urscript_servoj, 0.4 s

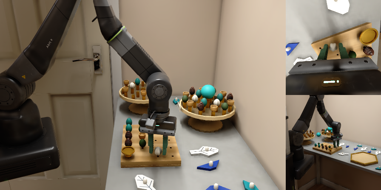R joints 23 47 92 0 41 -77, 478 -251 51, 0 0 -100, -81 59 0, 34. Torso joints 469. Base. Camera 149 -915 559, 35 85 -39, 92 -39 -1
servoj([0.4068, 0.8238, 1.5980, 0.0021, 0.7179, -1.3492])
rq_move(177)
set_torso([0.469])
set_base([0.000, 0.000, 0.0000])

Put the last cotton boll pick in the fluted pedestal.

servoj([0.4063, 0.8238, 1.5974, 0.0026, 0.7200, -1.3492])
rq_move(210)
